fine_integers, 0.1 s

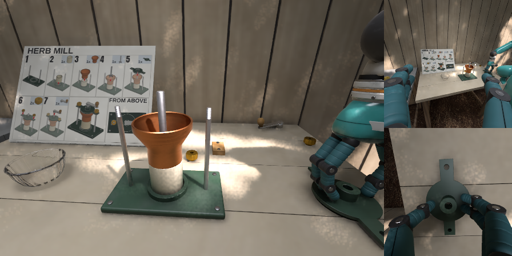R 275 -378 30, -9 6 -99, 48 88 1, 48, tips 0 -33 146, 12 32 147, -12 31 146. L 247 440 376, 68 -72 -10, -73 -69 0, 126, tips 0 75 145, 12 -74 147, -12 -74 147. Base. Head -26 23. Camera 190 -41 235, 83 -41 -39, -44 -90 0
27544,-37835,2966,-7511,-29488,-526,4766,0,-3314,14552,1152,3194,14657,-1151,3130,14630,24705,43989,37587,18438,-7999,16629,12610,0,7515,14544,1151,-7410,14652,-1152,-7410,14652,0,0,0,-4572,3983

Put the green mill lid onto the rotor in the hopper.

27487,-37901,2849,-7515,-29464,-489,4691,0,-3069,14550,1152,2949,14654,-1152,2974,14651,24737,43962,37570,18441,-7997,16623,12610,0,7516,14543,1151,-7410,14652,-1152,-7410,14652,8,4,1,-4549,3981
